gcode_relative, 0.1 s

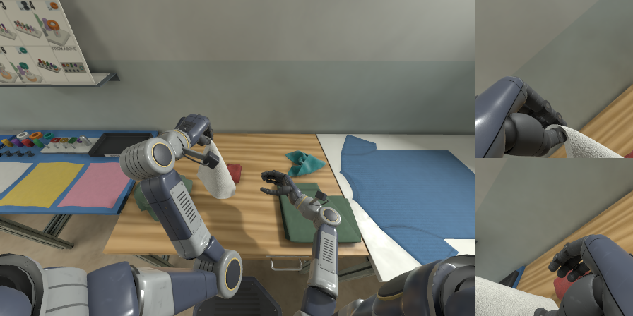R 466 -103 300, 18 98 -9, 98 -18 0, 50, tips 15 14 124, 21 79 126, 4 79 126, -13 80 122, -28 82 109. L 497 90 494, 48 -13 -87, -84 23 -50, 0, tips 16 -40 125, 22 -51 126, 3 -48 126, -13 -47 122, -28 -49 109. Base. Head 0 49. Camera 111 -1 846, 66 0 -75, 0 -100 0

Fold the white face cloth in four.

T1 G91 G1 X0.0 Y0.0 Z0.0 A0.0 B0.0 C0.0 S50.2
